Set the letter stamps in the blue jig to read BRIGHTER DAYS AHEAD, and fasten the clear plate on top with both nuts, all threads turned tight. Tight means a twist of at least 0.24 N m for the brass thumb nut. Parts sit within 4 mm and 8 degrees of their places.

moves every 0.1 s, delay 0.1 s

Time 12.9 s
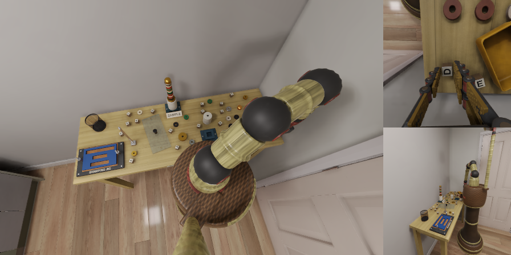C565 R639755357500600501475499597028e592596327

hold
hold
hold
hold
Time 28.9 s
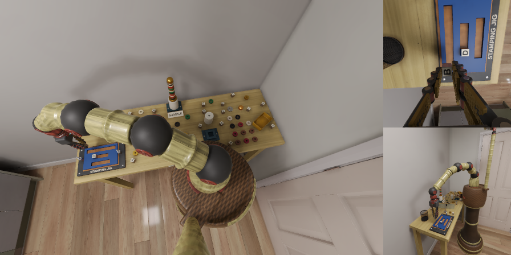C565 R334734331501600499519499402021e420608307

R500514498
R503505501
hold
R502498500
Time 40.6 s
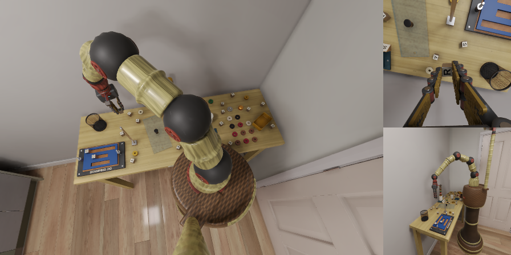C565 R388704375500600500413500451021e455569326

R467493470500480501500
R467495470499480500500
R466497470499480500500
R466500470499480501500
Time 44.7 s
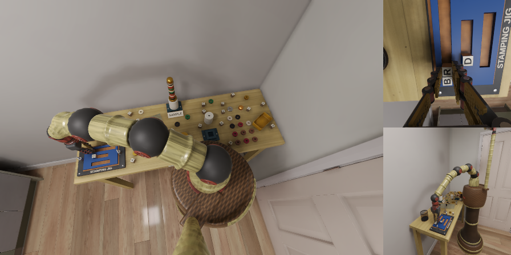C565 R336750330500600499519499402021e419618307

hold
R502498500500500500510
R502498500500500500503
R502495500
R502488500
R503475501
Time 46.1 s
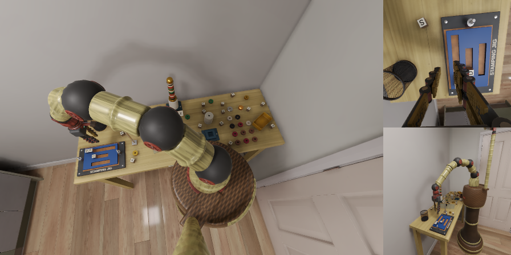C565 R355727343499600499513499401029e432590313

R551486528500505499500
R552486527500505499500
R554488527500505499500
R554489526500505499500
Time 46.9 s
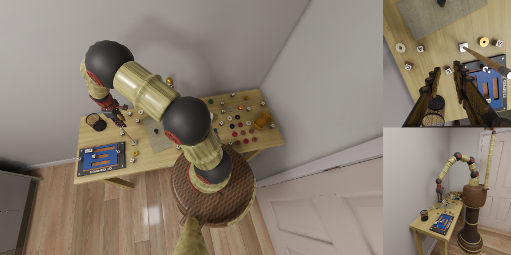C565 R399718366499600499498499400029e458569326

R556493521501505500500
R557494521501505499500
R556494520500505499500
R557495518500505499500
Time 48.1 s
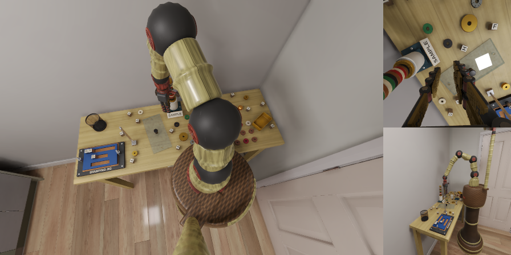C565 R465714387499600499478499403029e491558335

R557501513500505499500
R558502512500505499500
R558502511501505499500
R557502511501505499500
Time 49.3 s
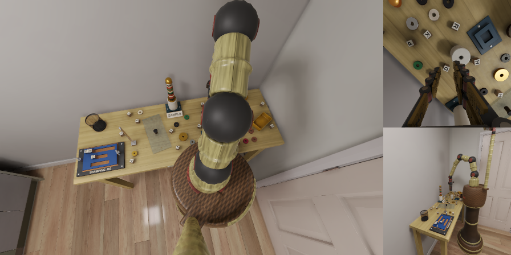C565 R535720402498600499457498410029e528563346

R558508509501505499500
R557508509500505499500
R557509509500505499500
R557511509500505499500
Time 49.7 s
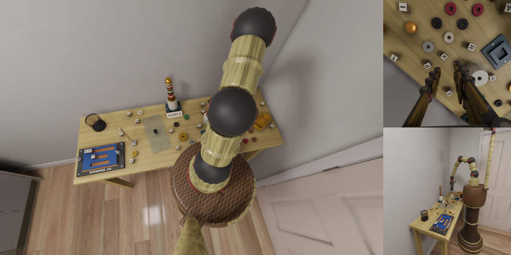C565 R558724406498600499451498413029e541569349

R557511508501505499500
R557511508501505499500
R557512507500505499500
R556515507500504499500
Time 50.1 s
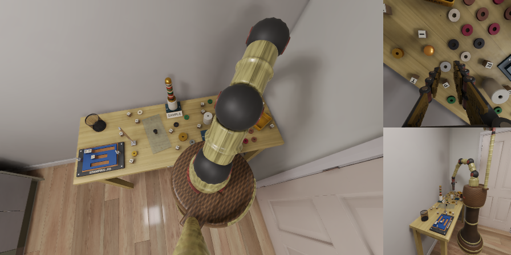C565 R584729410498600499444498417029e557580352

R553519506
R543524505501501498500
R526531502
R511530501
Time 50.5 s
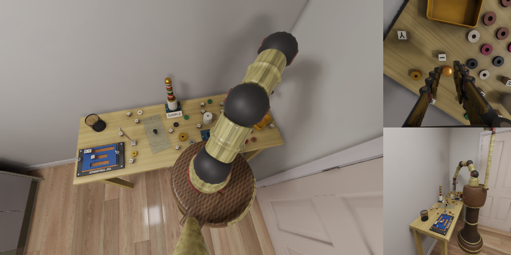C565 R602737412498600499441498419029e566589354

R502522499
R500511499
hold
Re499512498
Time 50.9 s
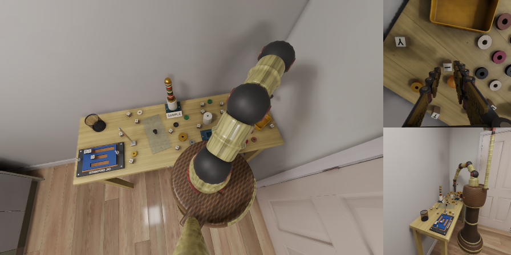C565 R606747412500600499441499419029e569597356

Re499511498
hold
hold
hold
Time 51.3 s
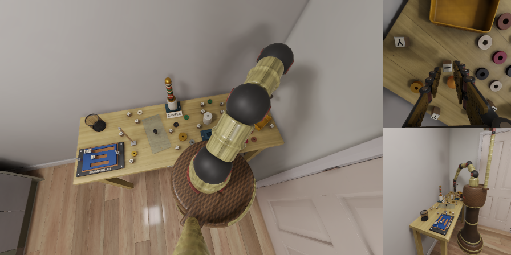C565 R606747413500600499441499419029e568598356

hold
hold
R498498497
hold
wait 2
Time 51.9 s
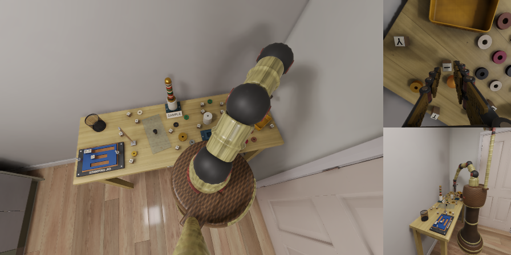C565 R605747412500600499441499419029e568598356

R500505499
R499510499
R499514499
R500512500
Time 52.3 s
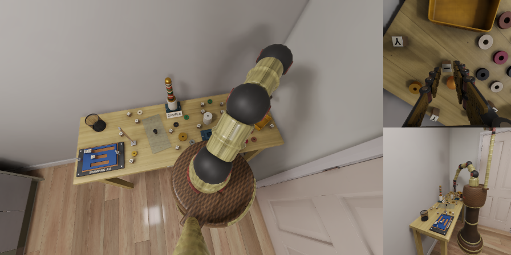C565 R605750412500600499441499419029e568600357

R500511498
R500507498
R500503498
hold
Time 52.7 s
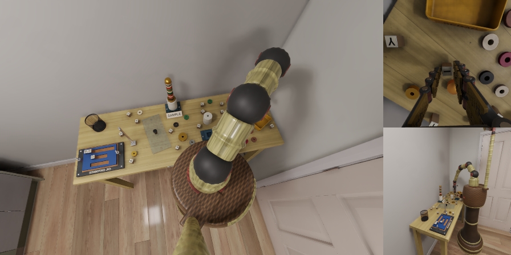C565 R605755412500600499441499419029e569604357

hold
R500498499500500500485
hold
hold
hold
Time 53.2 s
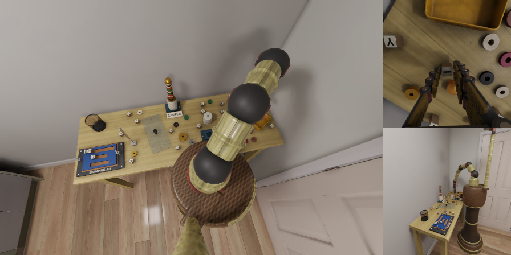C565 R605755413500600499441499419029e569604358

R500498498
hold
hold
hold
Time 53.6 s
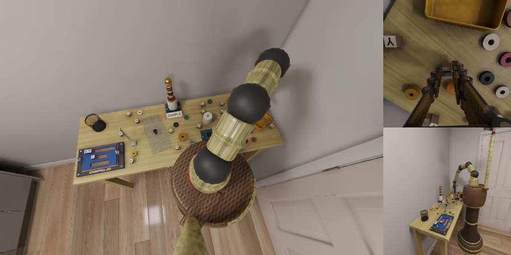C565 R605755412500600499441499419022e569604358

hold
hold
hold
hold
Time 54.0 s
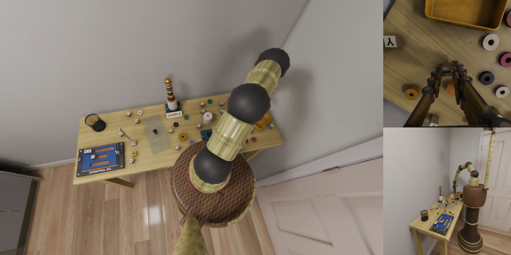C565 R605755412500600499441499419021e569604358

R500491499
R499481498
R492467497
R482458493
R467460490
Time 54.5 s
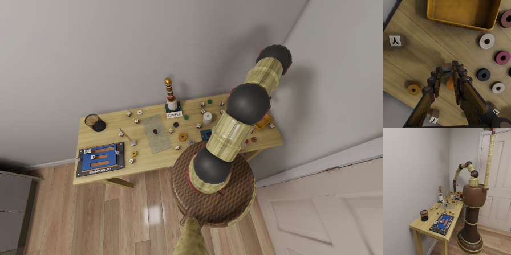C565 R603749412500600499441499419021e567598356

R454468486500498501500
R446476484499497501500
R446478486499496501500
R446480486499495501500
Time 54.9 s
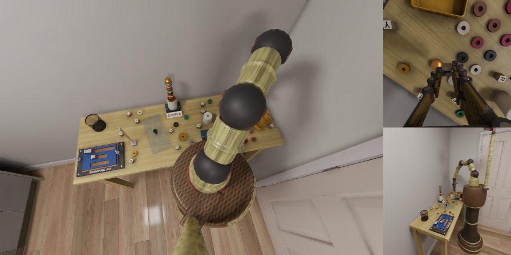C565 R587735408500600500443500418021e557583352

R446481486500494501500
R445483485500494501500
R444484485500495501500
R443485486499495501500
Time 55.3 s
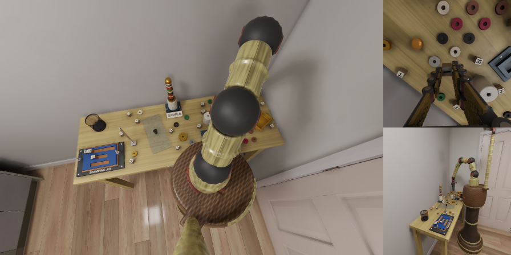C565 R562727402500600500450500413021e540570347

R443486487499495501500e469487491
R443488488499495501500e468489491
R443490487500495501500e469490492
R443490488500495501500e469490493
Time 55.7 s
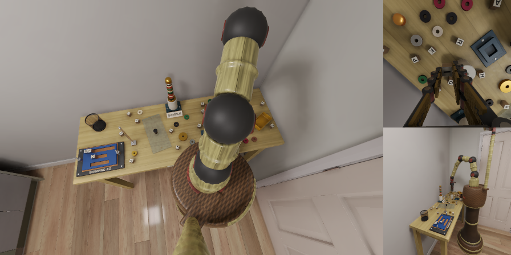C565 R539722397501600499456499410021e527564342

R442492488500494501500e469492494
R442494488500494501500e469496494
R442495488500495501500
R442495489500495502500
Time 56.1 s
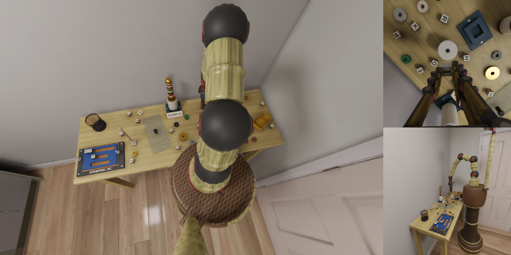C565 R519720393501600500463500407021e518562340

R442495488499495502500
R442496489500495501500
R441496489500495501500
R441496489500494501500
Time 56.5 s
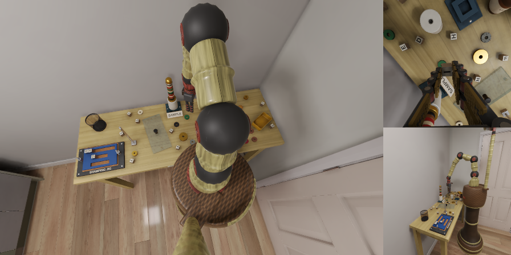C565 R495719389500600499469499405021e506560337

R441495490500494501500
R441496490500495501500
R441496489500495501500
R442497488499495501500
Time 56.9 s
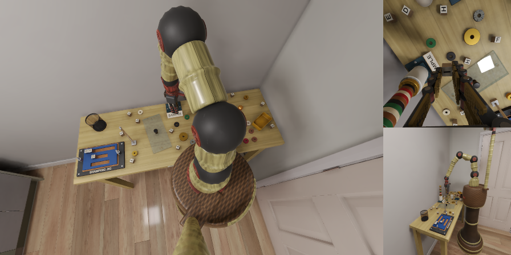C565 R468718385501600500477500403021e490561334

R441497488500495501500
R441497488500495502500
R442498486500495501500
R442498485500495501500
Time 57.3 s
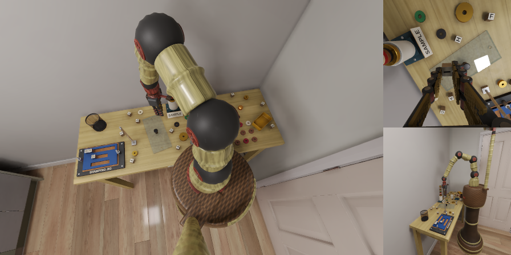C565 R445717380501600499484500401021e478563331

R442499484500494501500
R443499483500494501500
R444500482499495501500
R444501481499495501500
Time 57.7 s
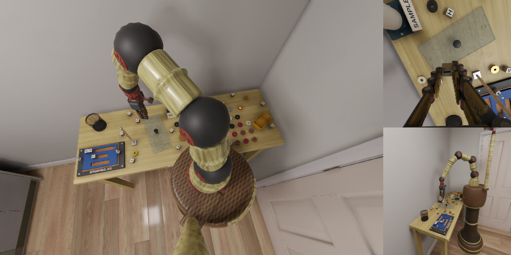C565 R424717375501600500491500400021e469566329

R445502479500495502500
R445503478500495502500
R446503477500495501500
R447504476500495501500
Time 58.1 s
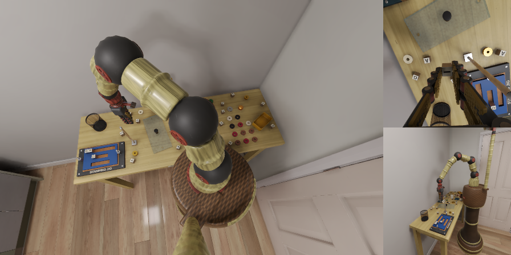C565 R399719365500600499499499400021e454572324

R448504475500495501500
R449505473500495501500
R450505472500494501500
R451506470499494501500
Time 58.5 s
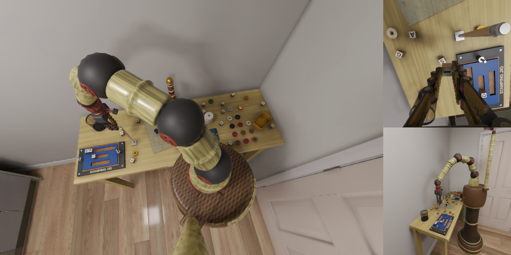C565 R377721355501600500506500400021e443580318

R452507469499495501500
R453508468500495501500
R455509468500495501500
R457513467500496502500
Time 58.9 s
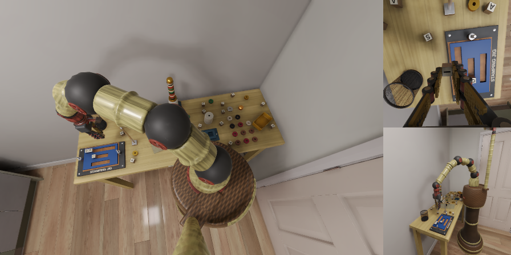C565 R357725342501600499514499401021e431590312

R462519469500497502500
R474527478500498501500
R486530488
R496526496
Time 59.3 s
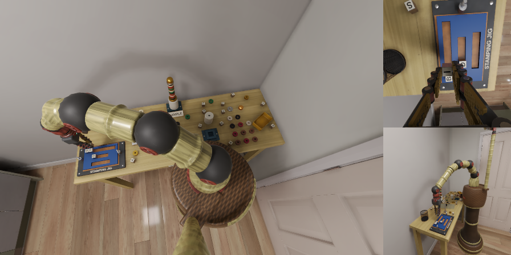C565 R343734331501600500518499402021e424603308

R501516500
R503506501
hold
hold
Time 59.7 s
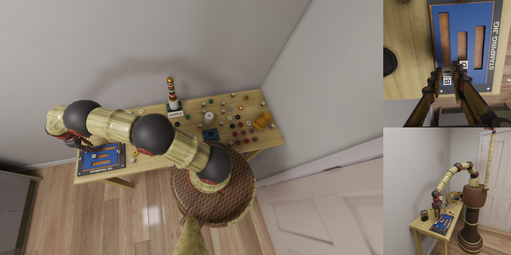C565 R342741330500600499518499402021e423607307

R501498500500499500500
hold
hold
hold
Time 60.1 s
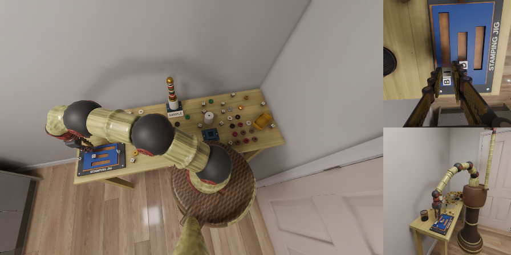C565 R342741330500600499519499402021e423607308

hold
R503497500
R504497501
R504497501
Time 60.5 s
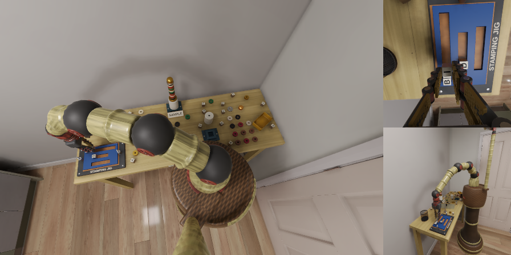C565 R342741330500600499518499402021e423607308

hold
hold
hold
R501504500
R501511500
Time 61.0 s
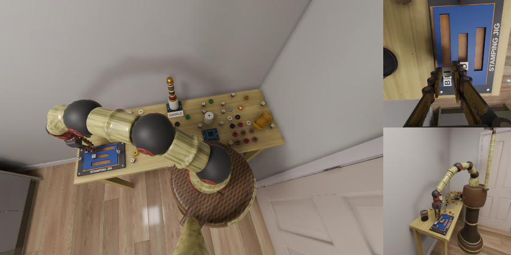C565 R342741331500600499518499402021e423607308

R501514500
R501512501
R501508501
R502506500
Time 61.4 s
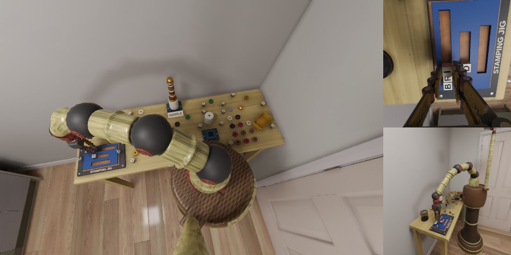C565 R342747331500600499518499402021e422612308

R502504499
R502504500
R502503500
hold
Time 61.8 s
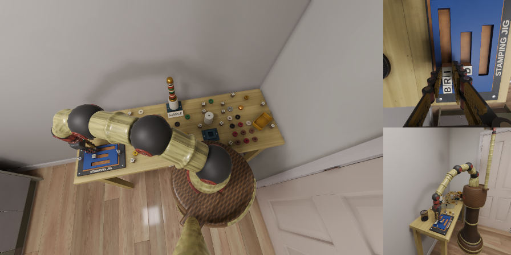C565 R342750331500600499518499402021e421613308

hold
hold
R502498500500500500510
R502498500500500500503
R502497500
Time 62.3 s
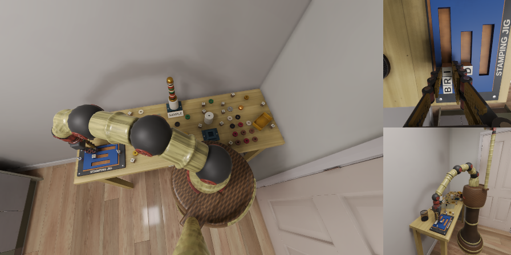C565 R342750331500600499518499402021e421614308

R501491500
R501484501500501500500
R502470501500504501500
R504460502500508501507
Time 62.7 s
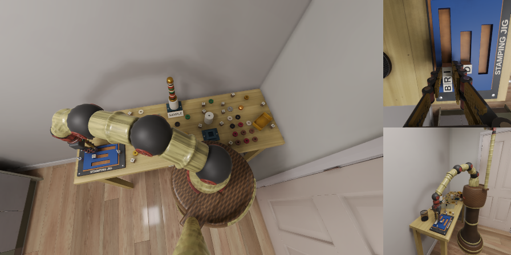C565 R342746331500600499517499402021e422609308

R505456505500513500500
R506460508500517499500
R507463511500519499500
R509465514500519500500
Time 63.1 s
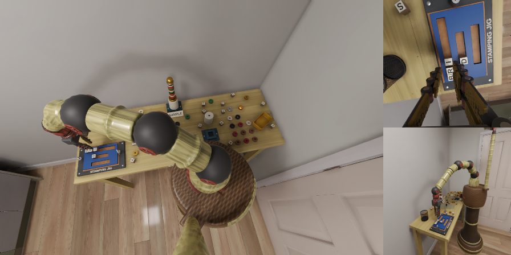C565 R343730333500600499498499400029e426597309

R512467518500520500500
R514469520500520500500
R515470522500519499500
R516472523500519499500
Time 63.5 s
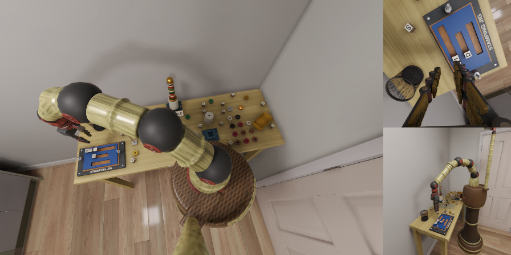C565 R348717340499600500470499405029e432587312

R516476525500520500500
R518479527500520500500
R519482529500519500500
R520484530500519499500
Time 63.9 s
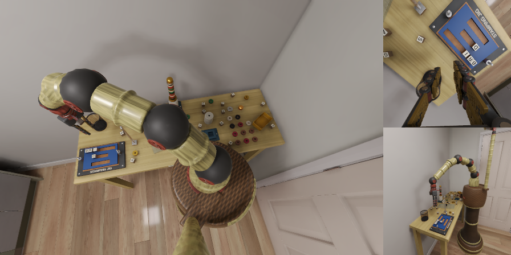C565 R354708351499600499445499417029e437581316

R520488530500519499500
R520490531500519500500
R521493531500520500500
R522496531501520500500
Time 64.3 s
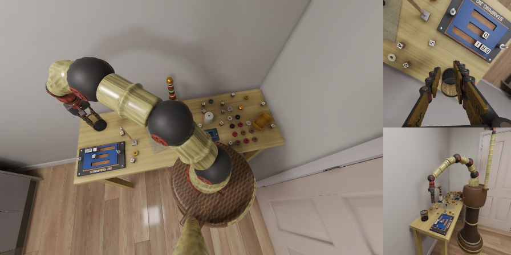C565 R360704362499600499426499432029e440579320

R522499531501519500500
R521502531500519500500
R520506531500519500500
R520510531500520499500
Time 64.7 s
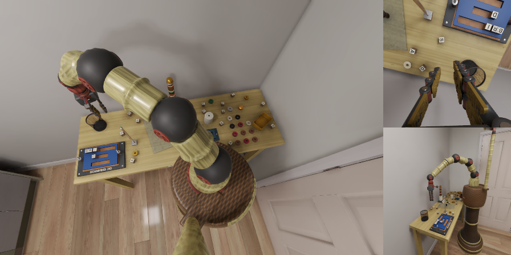C565 R369705376499600499409499459029e445579329

R520514529501520499500
R519516527501519500500
R518521524501519500500
R517523522501519500500
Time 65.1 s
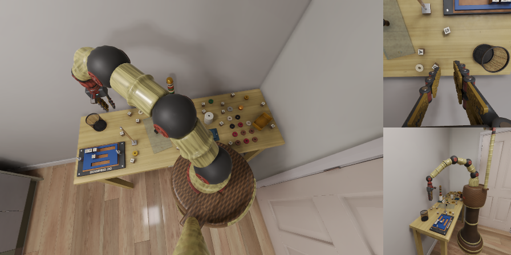C565 R377712388500600500401500486029e447584335

R515526520501520500500
R514527519500520501500
R513529517500519501500
R512530515501519500500
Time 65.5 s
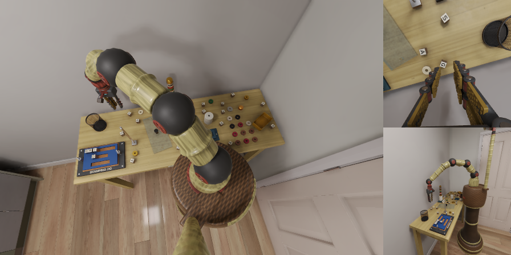C565 R382723396499600500401499514029e447592341

R510532512501519500500
R507532509501518500500
R506533505501515500500
R504531503501511500500
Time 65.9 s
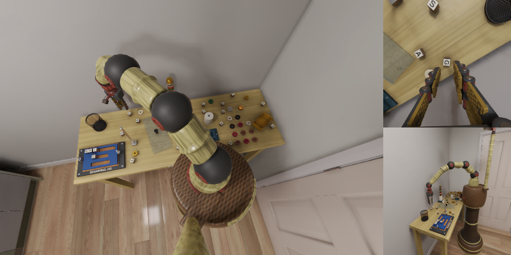C565 R385735401500600500407500537029e446600345

R503523501500506501500
R502514500
R502505499
hold
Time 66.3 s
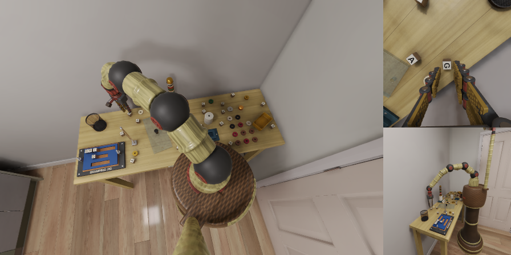C565 R386747401500600500411500546029e445608347

hold
hold
hold
hold
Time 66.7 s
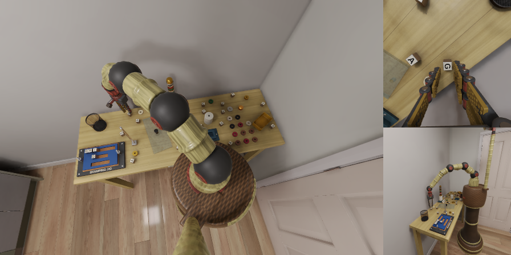C565 R386747401499600500411499546029e445608347

R500499499
R500499499
hold
hold
R501504499
